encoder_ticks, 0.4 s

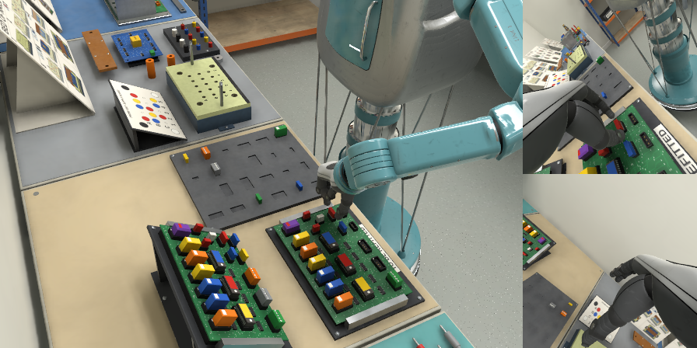R joints 122 2 -87 89 -101 92 -94, 467 70 393, 0 0 -100, 100 0 0, 96, tips 15 -12 123, 21 106 124, 4 106 125. L joints 24 70 -36 98 106 -67 -81, 366 354 47, 0 2 -100, -3 100 2, 14, tips 16 -27 124, 16 -68 125, 7 -43 70. Torso joints 332. Base. Camera 806 944 780, -32 -67 -67, -91 42 1
3441,2069,1054,3057,902,3095,984,96,15,-12,123,21,106,124,4,106,125,2325,2850,1636,3159,3249,1283,1127,14,16,-27,124,16,-68,125,7,-43,70,332,0,0,2048

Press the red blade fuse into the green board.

3441,2070,1054,3058,902,3095,984,96,15,-12,123,21,106,124,4,106,125,2351,2868,1623,3191,3174,1261,1175,14,15,-26,124,16,-67,125,7,-43,73,332,0,0,2048
